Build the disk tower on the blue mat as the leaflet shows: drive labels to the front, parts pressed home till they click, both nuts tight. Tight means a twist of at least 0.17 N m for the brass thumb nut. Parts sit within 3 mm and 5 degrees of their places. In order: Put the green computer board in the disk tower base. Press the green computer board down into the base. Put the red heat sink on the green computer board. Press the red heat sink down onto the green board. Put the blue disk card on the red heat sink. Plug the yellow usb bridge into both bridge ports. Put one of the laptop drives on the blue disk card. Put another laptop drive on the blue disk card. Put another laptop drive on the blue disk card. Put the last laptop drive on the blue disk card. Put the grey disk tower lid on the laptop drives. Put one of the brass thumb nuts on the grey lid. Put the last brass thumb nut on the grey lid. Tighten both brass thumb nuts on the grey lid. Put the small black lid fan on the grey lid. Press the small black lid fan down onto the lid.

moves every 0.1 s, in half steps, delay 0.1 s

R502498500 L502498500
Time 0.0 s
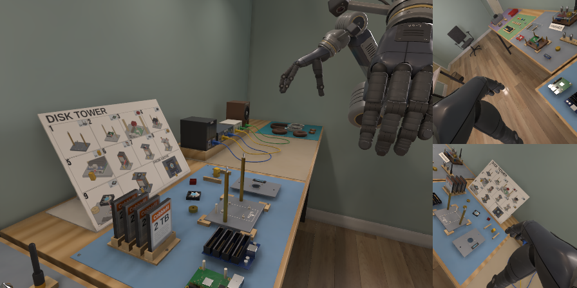C515 R568509451493600494401494509096t515488623i521606624m504606625r487607622l472604602e649514473 L551514331495600505552498586096t515512623i521394624m504394625r487393622l472396602e594513401

B501503502
B505512507
R502500498 B510525514
B515537520
L490508490 B518546525
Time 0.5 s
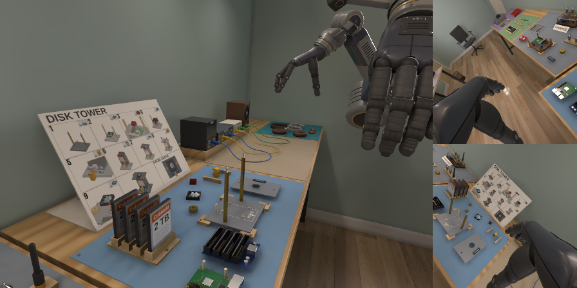C515 R561509445493600493400493507096t515488623i521606624m504606625r487607622l472604602e642514469 L547513324494600505549499587096t515512623i521394624m504394625r487393622l472396602e588513396

B520553529
B522557532
B522558532
B521556532
B520552529
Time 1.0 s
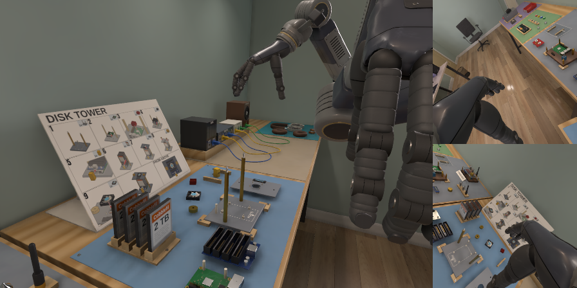C515 R521509408495600493400494494096t515488623i521606624m504606625r487607622l472604602e598514442 L523514287494600505538498593096t515512623i521394624m504394625r487393622l472396602e555513363

B518545526
B514536521
B510526515
B505514507
hold
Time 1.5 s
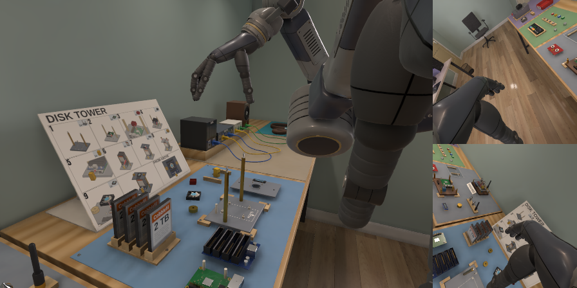C515 R503509386495600493401494487096t515488623i521606624m504606625r487607622l472604602e577514427 L513515266494600504531498595096t515512623i521394624m504394625r487393622l472396602e540513344

hold
hold
hold
hold
hold
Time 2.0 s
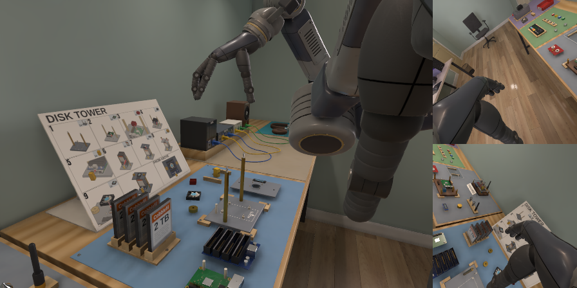C515 R504509388495600493401494487096t515488623i521606624m504606625r487607622l472604602e578514427 L514514267494600504531498595096t515512623i521394624m504394625r487393622l472396602e540513344

hold
hold
hold
hold
Rm500499500
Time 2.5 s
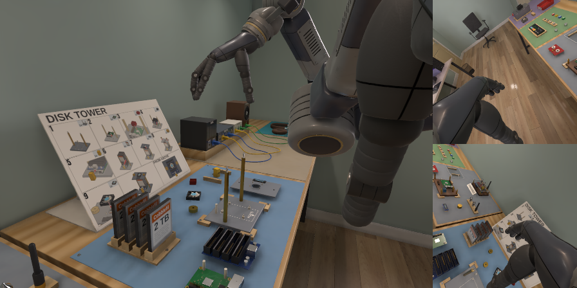C515 R504509387495600493401494487096t515488623i521606624m504606625r487607622l472604602e577514426 L514514267494600504531498595096t515512623i521394624m504394625r487393622l472396602e540513344

Ri498500500m500485500r500492501l500499501
Ri496500500m500453485r500462496l502480507
Ri495500500m501445465r502438471l505448498
Rm502460454r502448450l507438471
Ri498500500m502483465r503475452l505460452
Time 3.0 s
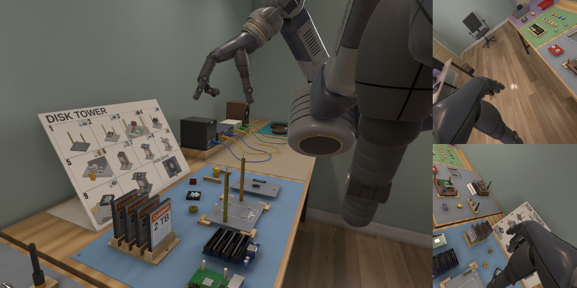C515 R503509387495600493401494487076t515488623i517605624m505552600r488552605l475564607e578514426 L514514267494600504531498595096t515512623i521394624m504394625r487393622l472396602e540513344

hold
Rl500501483
Rl500501497
Rr500500499l501500498 Lm500501500
Li498500500m500515500r500508501l500501501
Rl500500499 Li496500500m500547485r500538496l502520507
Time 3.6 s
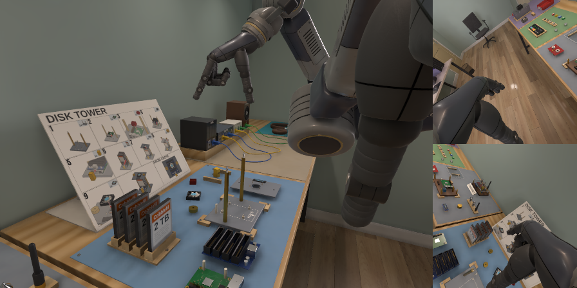C515 R503509387495600493401494487072t515488623i515606624m506543575r490540567l479539561e578514426 L514514267494600504531498595096t515512623i521394624m504394625r487393622l472396602e540513344

Li495500500m501555465r502563471l505552498
Lm502540454r502552450l507562471
Li498500500m502516465r502525452l505540452
Lr501504474l502512464
Ll500499483
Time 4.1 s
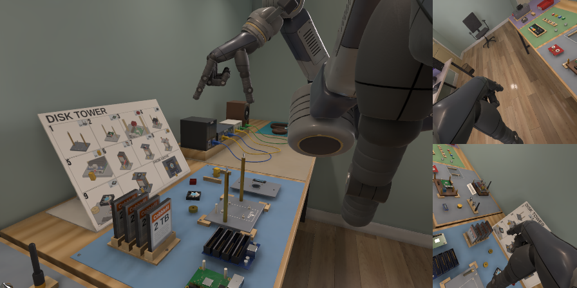C515 R503509387495600493401494487072t515488623i515606624m506543575r490540566l478539560e578514426 L514514267494600504531498595071t515512623i516396624m506455580r489460575l479462577e540514344

hold
L502498500r500500499
L500494498498500502500l500500499
L497488494497500507500e497506492
L494478491496498513500e493510485
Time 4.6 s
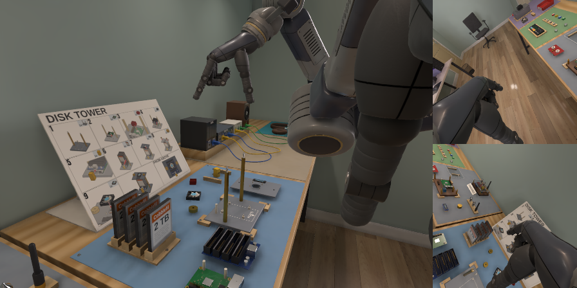C515 R503509387495600493401494487072t515488623i515606624m506543575r490540566l478539560e578514426 L513514266493600504531499595072t515512623i515394624m506456575r490460567l478461560e540513344

L490470490495498517500e490512479
L486462488492498522500e489514473
L483454487490500526500e486518468
L481446487489502528500e485518462
L482438489485504531500e484522456
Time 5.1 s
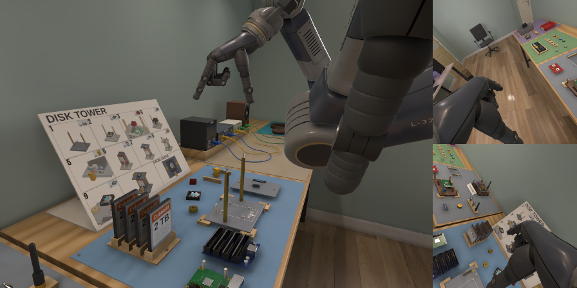C515 R503509387495600493401494487072t515488623i515606624m506543575r490540566l478539560e578514426 L509505263476597497530510595072t515512623i515394624m506456575r490460567l478461560e536517338

L481432495484506533500e485524452
L480428504482508534500e488526445
L480426512479512532500e489528439
L481430520477516531500e492530434
L481434532477520529500e496530432
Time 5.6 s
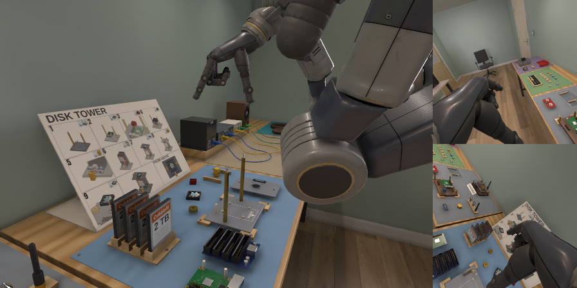C515 R503509387495600493401494487072t515488623i515606624m506543575r490540566l478539560e578514426 L501484263446582484530537588072t515512623i515394624m506456575r490460567l478461560e532524319

L482444546476526525500e500530429
L484458558475530519500e505530426
L484474570472534511500e511530425
L478490581464542502500e517528424
L468510595454552490500e521526425
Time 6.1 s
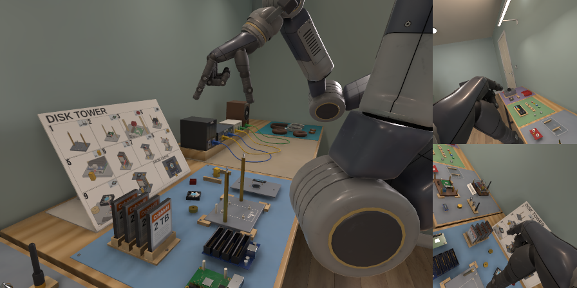C515 R503509387495600493401494487072t515488623i515606624m506543575r490540566l478539560e578514426 L495472276429568482540560569072t515512623i515394624m506456575r490460567l478461560e532530303

L464532604444558480500e524524429
L468552607436562473500e527520434
L474568606434566469500e527516444
L480576603433568467500e523510455
L489580595434570469500e517506460
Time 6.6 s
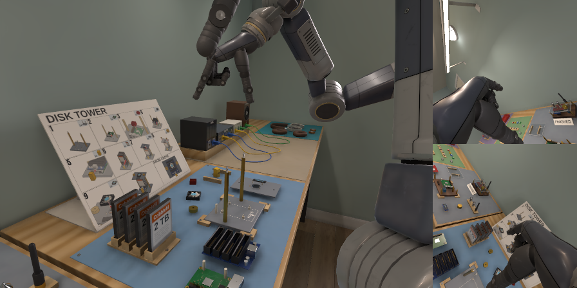C515 R503509387495600493401494487072t515488623i515606624m506543575r490540566l478539560e577514426 L486483303434573482574567500072t515512623i515394624m506456575r490460567l478461560e538535285

L497584588438572472500e516504465
L508586580445572475500e516506467
L519584572453570478500e519504468
L527582562462566480500e519502470
L532576555468562481500e516504475
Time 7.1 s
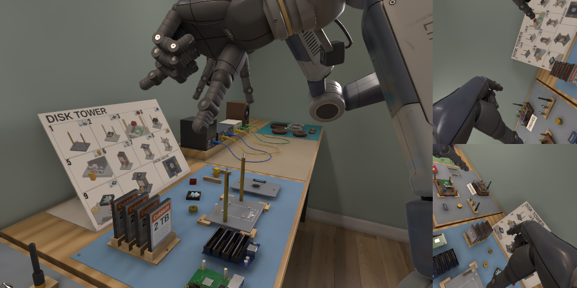C515 R503509387495600493401494487072t515488623i515606624m506543575r490540566l478539560e577514426 L487510328441579481556523421072t515512623i515394624m506456575r490460567l478461560e544537273

L537570548476560482500e514502477
L538562540483554485500e516502477
L539552534488548488500e515502481
L537544528492542487500e511500484
L535536524496536489500e510500486
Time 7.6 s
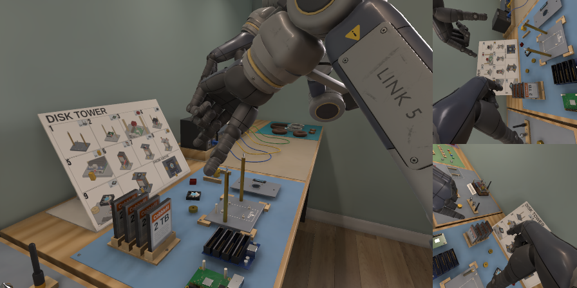C515 R503509387495600493401494487072t515488623i515606624m506543575r490540566l478539560e578514426 L496526339446584493516501401072t515512623i515394624m506456575r490460567l478461560e547537268

L532530519498530490500e508502488
L527522514501524492500e508502490
L520516511501518494500e505500493
L514510508502512498500e503500495
L509504505
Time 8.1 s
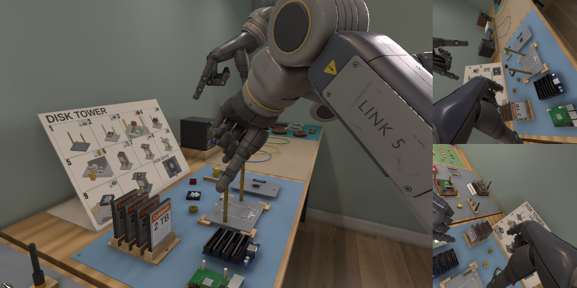C515 R503509387495600493401494487072t515488623i515606624m506543575r490540566l478539560e578514426 L504535344453588505488499401072t515512623i515394624m506456575r490460567l478461560e550537265

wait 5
L504498501
hold
L504498501
hold
hold
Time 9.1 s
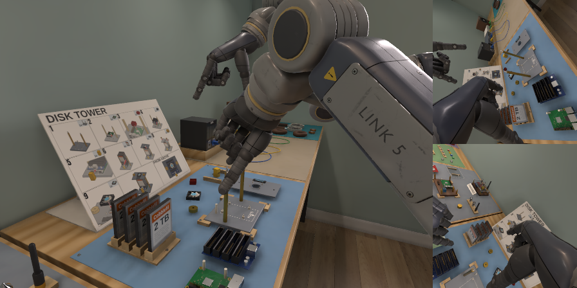C515 R503509387495600493401494487072t515488623i515606624m506543575r490540566l478539560e577514426 L505535345453588506487500401072t515512623i515394624m506456575r490460567l478461560e551538265

R517506513504494501500t500505501i500495501 L507516493500506498500t500495501i500505501
R532514531509488505500t500512501i500489501 L511538482500510498500t500488502i500511502
R547524546513482506500t500512501i500488501 L517558473500514500500t500488501i500512501
R559530557518478507500t500513500i500486500 L521572468498518500500t500492501i500507501
R564534562519476507500t500512500i500487500 L522582466498522500500t500484501i500517501m500500498r500500498l501500498
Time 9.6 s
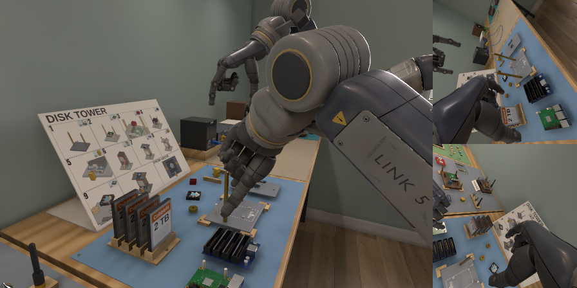C515 R511513395492600500403492476053t515500624i515593625m506543575r490540566l478539560e582519431 L507545340455588510478500402054t515500625i515407626m506456575r490460567l478461560e559543264

R565534566519476507500t500513500i500487500 L522584464500522500500t500499500i500503500m500501500r500500499l501500500
R565534566519476507500t500513500i500487500 L520582464500522500500t500500499i500500499e568528508
R564534564522476508500t500511500i500490500 L518574466500520500500t500499499i500502499e554518507
R564536564521474506500t500508500i500495500 L516558475498516500500t501470497i502530496m500500497r500499498l500499498
R564536564519474507500t500502500i500498500 L511540482498510500500t499500500i500499500m500499500r500500501l500500499
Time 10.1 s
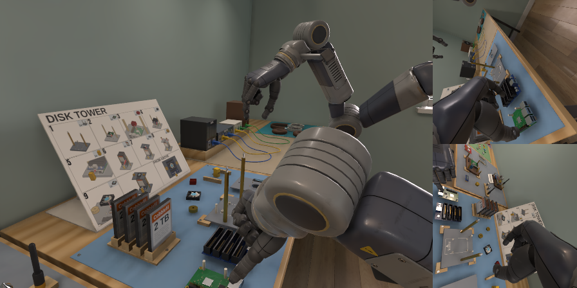C515 R527523413482597517412492453025t515519624i515573625m506543575r490540566l478539560e601532440 L512567331457588519460500408041t515493625i515416626m506457574r490460566l479461560e579553266

R565536566519476507500t500502500e583538512 L506522491r500500501l500500501
R564534564521476506500t501509498i501489498m500501499r500501499l501500499 L504506497500502498500t500516500l500500501
R564534562519476507500t500501500i500499500m500501500
R559532557518478507500t501513498i501488498m500500498r500500498 L502498500500500500500
R545524545515482505500t499497501i499505501m500500501r500500501
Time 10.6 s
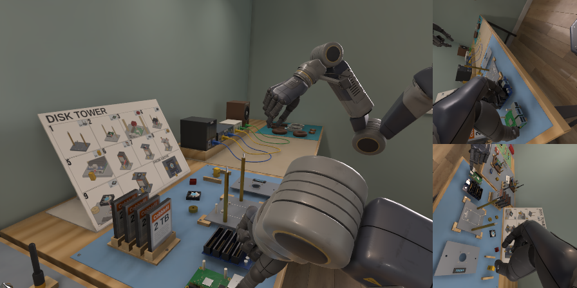C515 R544532431470591528425496434016t516525624i516568625m506544574r490540565l479539559e623543441 L513571330459589520456500410045t515495625i515412626m506456574r490460566l479461560e582554267

R532516531511486502500r500500501
R517508515m500500501l500500501
R505502505502498500500 L500500498
hold
Rt500499500
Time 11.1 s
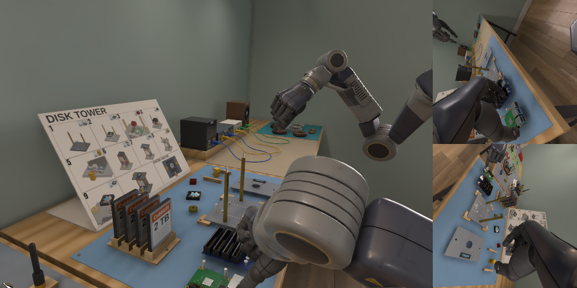C515 R549536437466589531431499427020t515523625i515572625m506544575r490540566l479539560e631547438 L513571330458589520457500410046t515495624i515412626m506456574r490460566l479461559e583554267

L502498500
hold
R504498499
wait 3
L496514503
L489528506500498502500
L487532506
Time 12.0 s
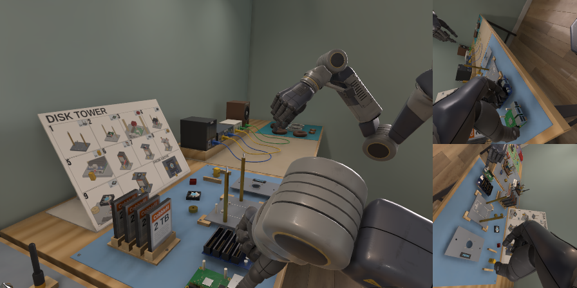C515 R550535437466589532431499427021t515522625i515572625m506543574r490540566l479539560e631547438 L513572330458589520457500410046t515495624i515412626m506456574r490460566l479461559e583554268

L487532506
L487530506
L491524506
L496512503
hold
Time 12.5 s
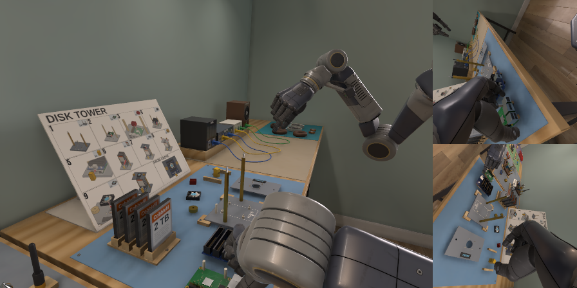C515 R550535437466589532431499427021t515522625i515572625m506543574r490540566l479539560e631547438 L509581332458588520457500410046t515495624i515412626m506456574r490460566l479461559e582555270

hold
Lt500496500i500504500
Lt500488500i500511500
Li500511500
Lt500489500i500512500
Lt500502500i500501500
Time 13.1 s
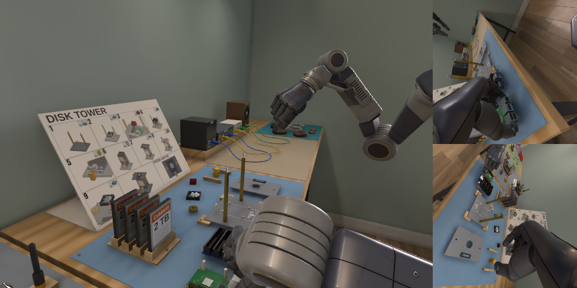C515 R550535437466589532431499427021t515522625i515572625m506543574r490540566l479539560e631547438 L508581332457588520457500410032t515486625i515421626m506456574r490460566l479461559e582555270

Lt500495499i500507499m500501499r500500499l500500499
Lt500488498i501513497m500500497r500500497l500500497
Lt501483498i502516497l501500497
Lt501483498m500500497r500500497
Lt501480497i502517497m500500497r500500497l501499498
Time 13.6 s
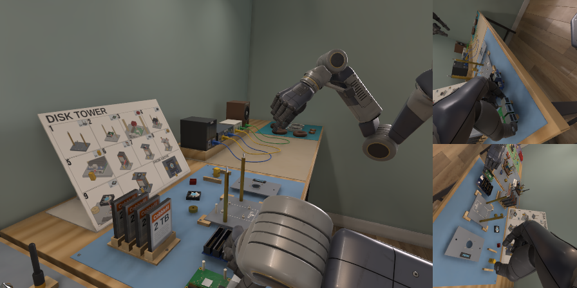C515 R550535437466589532431499427021t515522625i515572625m506543574r490540566l479539560e631547438 L508581332457588520457500410031t515487624i515424625m506456572r490460564l479461557e582555270

Lt501481497m500500497l501500498
Lm500500497r500500497l500500498
hold
L502496500m500500497r500499497l500500498
L505482503
L512466510m500500497r500499498l500499498
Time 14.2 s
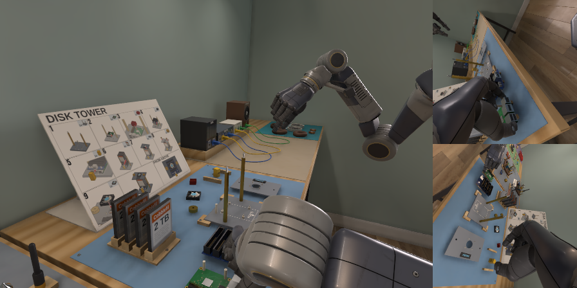C515 R550535437466589532431499427021t515522625i515572625m506543574r490540566l479539560e631547438 L508581332457588520457500410031t515486624i516423625m506456567r490460559l479460554e582555270

L532458529
L549460548m500499498r499499499
L555470567e508510521
L551482580m500499499r500499499l500499499e498508523
L542496590e490508526
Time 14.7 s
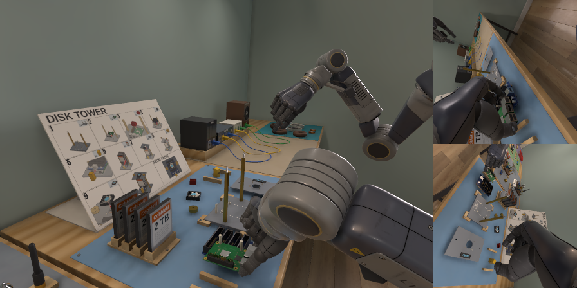C515 R550535437466589532431499427021t515522625i515572625m506543574r490540566l479539560e631547438 L517572342457588520457499410031t515486624i516423625m506455563r490459557l478459552e583556273

L537506593e481506528
L535510593r500499499e472502525
L535512593
L533510594
L527510593
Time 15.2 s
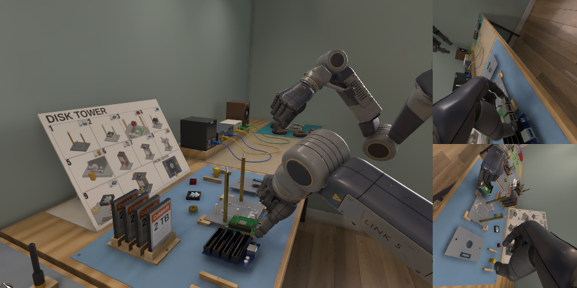C515 R550535437466589532431499427021t515522625i515572625m506543574r490540566l479539560e631547438 L528573368458589519457499410031t515486624i516423625m506455563r490457556l478458551e577557280

L508512588
L486514582502502500500
L470510558
L467506532
L478502512
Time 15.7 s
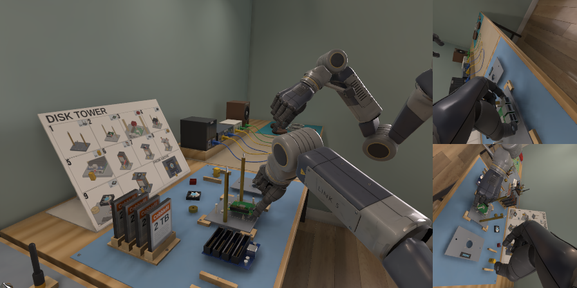C515 R550535437466589532431499427021t515522625i515572625m506543574r490540566l479539560e631547438 L528577390458589520457499410031t515486624i516423625m506455563r490457556l478458551e559553289

hold
hold
hold
hold
hold
hold
